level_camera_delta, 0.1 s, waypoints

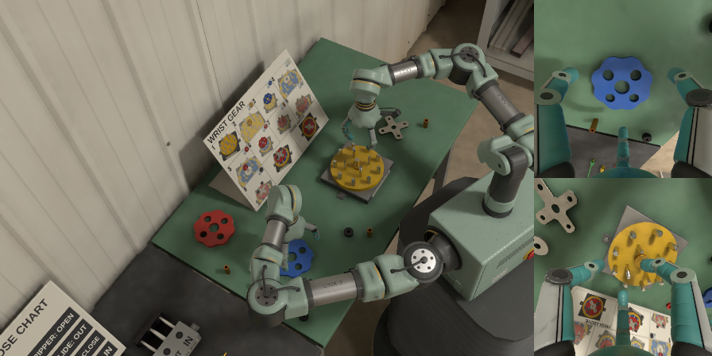R 128 1544 1177, -1 100 -1, -62 -2 -78, 58, tips 0 -37 147, 32 18 147, -32 18 147. L -102 1605 858, 0 100 1, 96 0 27, 135, tips 0 75 147, 65 -37 147, -65 -38 147. Base. Camera 1676, -9 82 56, 99 11 0

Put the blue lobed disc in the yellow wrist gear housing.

R549497598501524499501t500500500i500501500m499500500 L495512492500499500499t500500500i500500500m500500500 B500500500
